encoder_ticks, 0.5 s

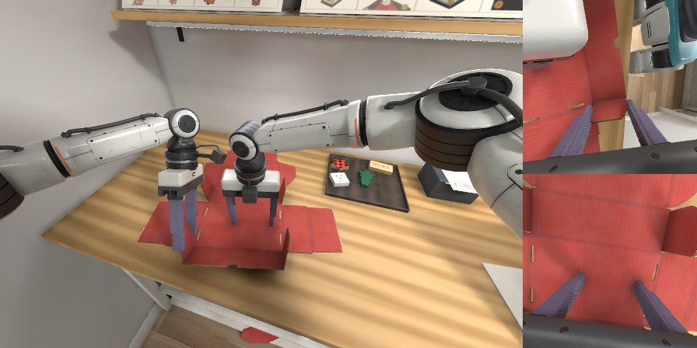R joints 100 -1 -119 70 111 -67 67, 494 23 15, 0 0 -100, -6 -100 0, 92. L joints 82 29 -89 76 106 -108 -44, 414 177 59, -51 3 -86, -86 5 51, 62. Torso joints 396. Base. Head 0 42. Camera 152 -1 492, 74 0 -67, 0 -100 0
3184,2037,693,2845,3308,1288,2815,92,2983,2377,1040,2908,3250,816,1551,62,396,0,0,2048,2048,2525

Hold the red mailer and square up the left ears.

3173,2037,687,2840,3304,1296,2812,92,2988,2371,1023,2895,3265,819,1547,112,394,0,0,2048,2050,2525
